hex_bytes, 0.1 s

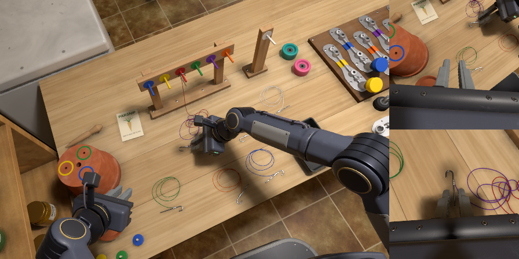R -47 864 329, -60 80 0, 0 0 100, 15. L -210 674 141, 15 82 56, 97 0 -26, 15. Camera 879, -5 91 41, 100 6 0

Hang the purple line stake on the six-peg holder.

7FD7F7802800800800FFF800800800800800800DE0
